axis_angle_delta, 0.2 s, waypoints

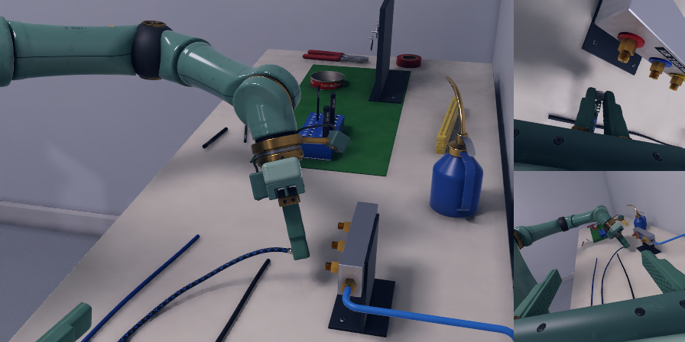R 433 -249 238, 20 98 -7, 97 -21 -11, 110. L 613 158 51, 28 -41 -87, 8 -89 45, 12. Camera 701 -674 568, -16 89 -43, 99 17 -1

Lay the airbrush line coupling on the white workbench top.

right position: 0.0 0.0 0.0
left position: 0.0 0.5 -1.1; rotation: 0.99 0.16 0.05 9.7; gripper: 0.0
